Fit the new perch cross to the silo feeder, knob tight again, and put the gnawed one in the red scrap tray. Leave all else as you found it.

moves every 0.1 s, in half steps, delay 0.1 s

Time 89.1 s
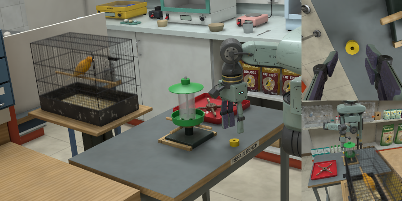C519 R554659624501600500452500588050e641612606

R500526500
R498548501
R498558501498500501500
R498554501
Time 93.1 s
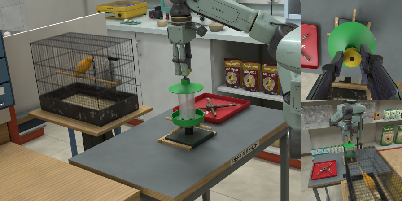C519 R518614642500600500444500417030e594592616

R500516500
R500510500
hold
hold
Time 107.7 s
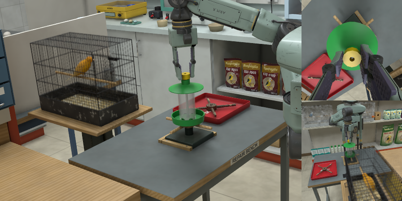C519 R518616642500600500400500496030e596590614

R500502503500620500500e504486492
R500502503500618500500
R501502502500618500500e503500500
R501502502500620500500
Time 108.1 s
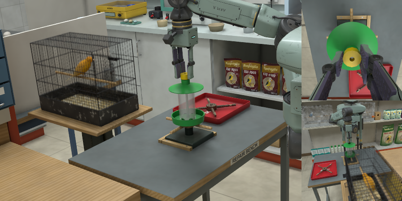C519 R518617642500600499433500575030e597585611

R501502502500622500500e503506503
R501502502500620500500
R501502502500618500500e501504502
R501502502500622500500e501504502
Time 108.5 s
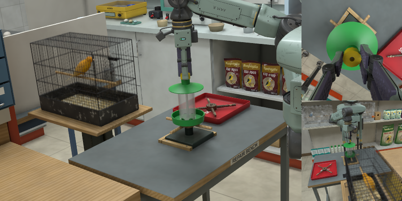C519 R518617642500600500514500599030e597585611

R501502502500618500500e501508504
R501502502500620500500e502498499
R501502502500618500500e501502502
R501502502500618500500e502498499
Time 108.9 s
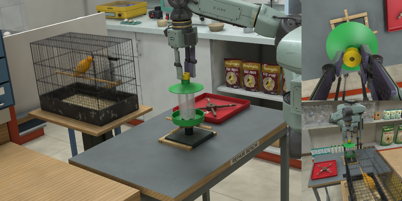C519 R518617642500600500586500550030e597585611

R503502500500622500500e501504502
R503502500500620500500e503506503
R503502500500620500500e503504503
R503502500500622500500e503502500
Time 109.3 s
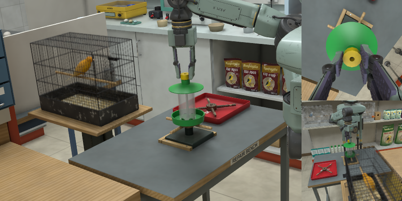C519 R518617642500600500594500466030e597586612

R503502500500618500500e503502500
R503502500500620500500
R500502500501610502500
R500502500501572502500
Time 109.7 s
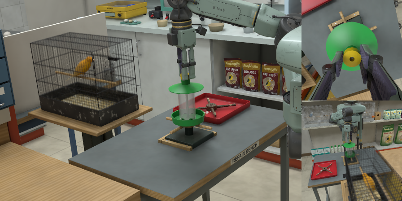C519 R518617642501600500533500406030e597585611

R500502500500526500500
hold
hold
R500502500500498500510
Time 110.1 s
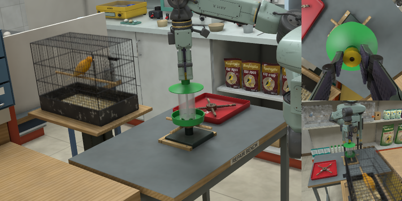C519 R518617642500600500501500400030e598582609

R500502500500498500507
hold
hold
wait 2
R500500500500472500500
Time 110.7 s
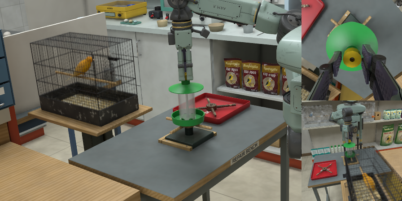C519 R518617642500600500501500400037e598582609

R500500500500426500500
R500500500500394500500
R500500500500382500500e497536521
R500500500500382500500
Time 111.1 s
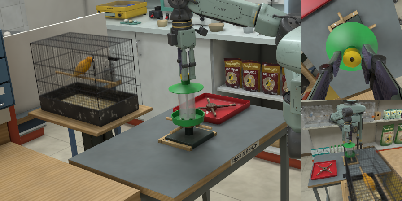C519 R518617642500600500546500411037e597586612

R500500500500378500500
R500500500502382499500
R500500500502380499500
R500500500500378500500
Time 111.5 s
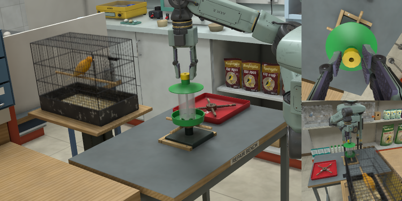C519 R518617643500600500598500478037e596592615

R500500500500378500500e498508504
R500502500500380500500
R499500498500382500500e502494496
R499500498500380500500
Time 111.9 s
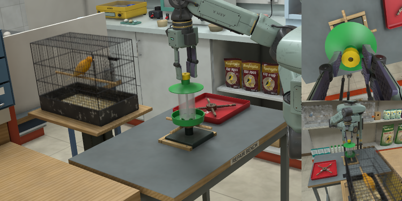C519 R518617643500600500578500563037e595595617

R500498500500380500500e500500500
R500500500500380500500e502498499
R500500500500380500500
R500500500502380499500e503498497
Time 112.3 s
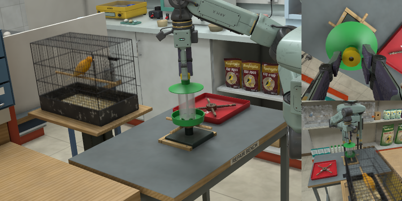C519 R518617642500600500501500600037e595595617

R498500501500380500500
R500498500500380500500e498508504
R500502500500378500500e498510504
R500500500502382499500e500502500
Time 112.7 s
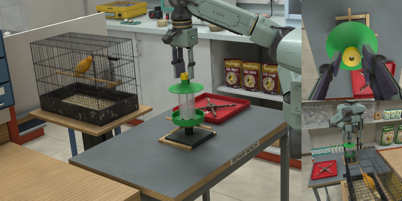C519 R518617642500600500423500564037e595596617

R500500500500382500500e500500500
R500500500500380500500e500500500
R501502502500382500500e500500500
R500500500502382499500e500500500
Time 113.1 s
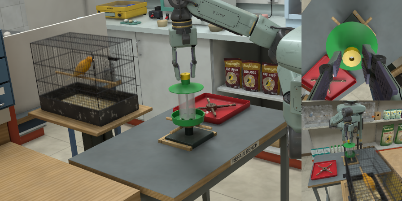C519 R518617642500600500402500480037e595596617

R500498500502380499500e497498500
R500500500500404500486
R500500500500454500500
R500500500500488500500
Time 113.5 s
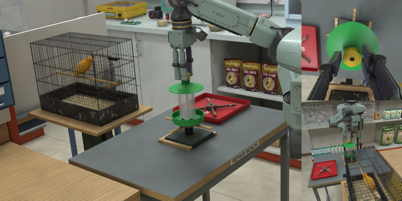C519 R518617642500600500447500415037e594597617

hold
hold
hold
hold
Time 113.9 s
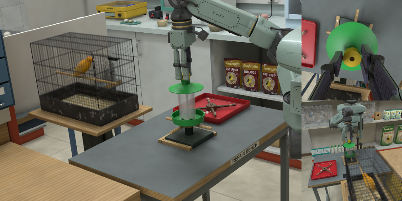C519 R518617642500600500452500413031e594597618

hold
hold
R500500500500500500490
R500500500500526500500e505488493
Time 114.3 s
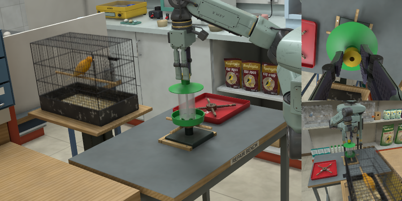C519 R518617642500600500451500413030e594597618

R500500500500574500500
R500502500500608500500
R500502500500620500500
R501502502500618500500
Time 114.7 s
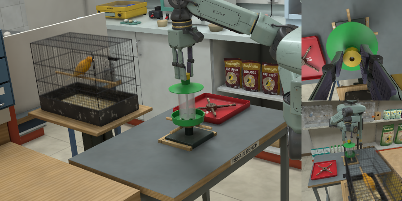C519 R518617642500600500417500444030e595593616

R501502502500618500500
R501502502500620500500
R501502502500622500500
R501502502500620500500e505484491
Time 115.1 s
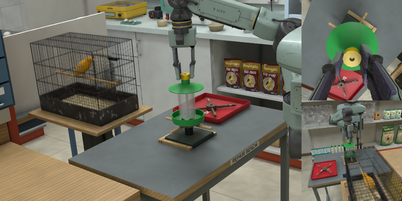C519 R518617642500600500404500528030e597588613

R501502502501620502500e504496499
R501502502501620502500e504502502
R501502502500620500500e503500500
R501502502500618500500e503500500
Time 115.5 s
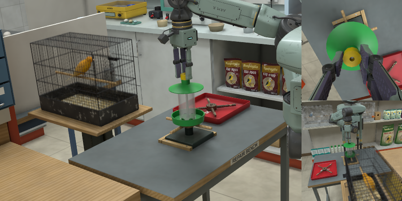C519 R518617642500600500462500592030e597586612

R501502502500620500500e500500500
R501502502500622500500e503502500
R501502502500620500500e502500499
R501502502500620500500e504502499
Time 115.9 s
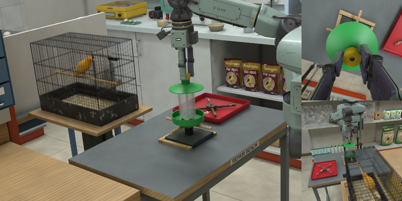C519 R518617642500600500547500588030e597586612

R501502502500622500500e503506503
R501502502500622500500e503502500
R501502502500620500500e503502500
R503502500500620500500e504500499
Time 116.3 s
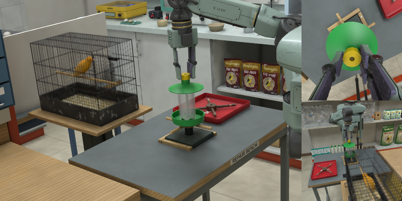C519 R518617642500600500598500520030e597586612

R503502500500618500500e503502500
R503502500500622500500e503500497
R503502500500618500500e503502500
R503502500500620500500e504498499
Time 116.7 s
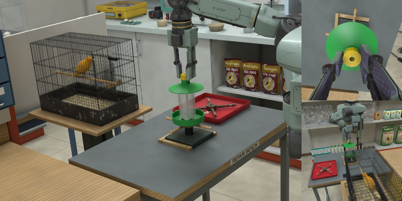C519 R518617642500600500577500436030e597586611

R503502500500620500500
R501502502500592500500
R500502500500546500500
hold
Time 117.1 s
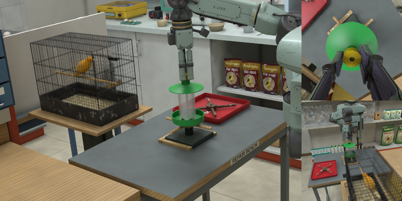C519 R518617642500600500507500400030e597583610

hold
R501502502500500500510
R501502502500500500507
hold
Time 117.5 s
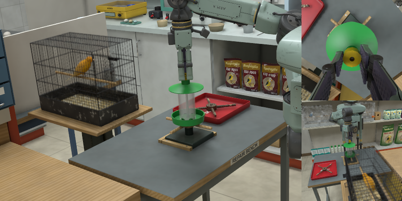C519 R518617642500600500501500400031e598582609

hold
R499500498500490500500
R499500498500454500500
R500500500500414500500
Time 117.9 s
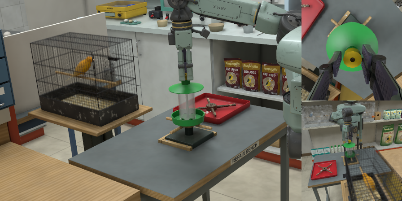C519 R518617643500600500503500400037e598583610

R500500500500392500500
R500500500500388500500e495534519
R500500500500388500500
R500500500500388500500
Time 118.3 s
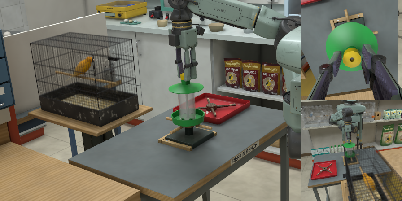C519 R518617642500600500568500426037e597588613

R499500498500390500500
R499500498500390500500
R500500500502392499500
R500500500500390500500e501504502
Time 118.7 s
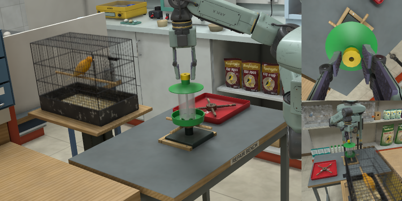C519 R518617642500600500600500501037e596594616

R500500500500388500500
R500500500500390500500e502500499
R500502500500388500500e502498499
R500498500500398500486
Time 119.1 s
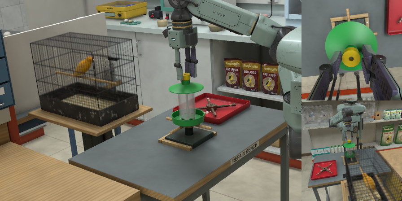C519 R518617642500600500568500574037e595595617

R500498500500436500500
R500500500500474500500
hold
hold
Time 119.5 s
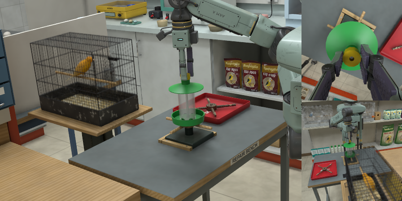C519 R518617642500600500524500597030e595596617

hold
R501500502500508500490
R501500502500546500500
R501502502500588500500
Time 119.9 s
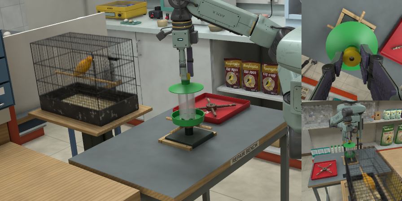C519 R518617642500600500526500597030e595596617

R501502502500608500500
R501502502500612500500
R501502502500614500500
R501502502500614500500
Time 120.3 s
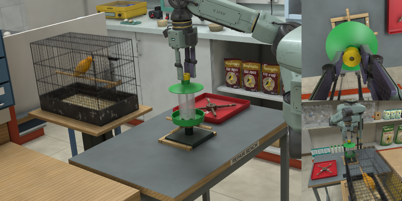C519 R518617642500600500582500557030e596591615

R501502502500614500500
R501502502500612500500e504486492
R501502502500612500500e502496496
R501502502500612500500e502494496
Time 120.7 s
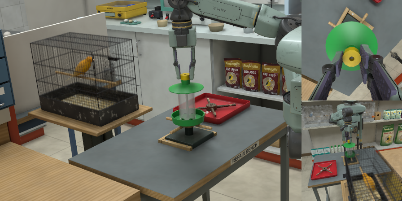C519 R518617642500600500597500477030e597586612

R501502502500612500500e502500499
R501502502500610500500
R501502502500614500500
R501502502500606500500e503476485
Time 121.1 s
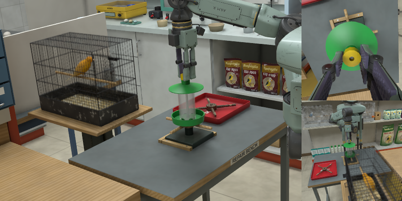C519 R518617642500600500550500413030e597585611

R501502502500568500500
R500502500500528500500
hold
hold
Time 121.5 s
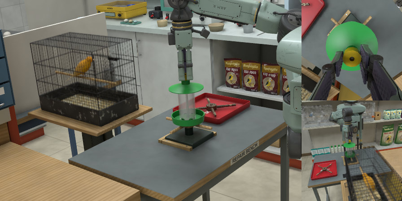C519 R518617642500600500502500400030e598582609

R500502500500500500512
hold
hold
hold
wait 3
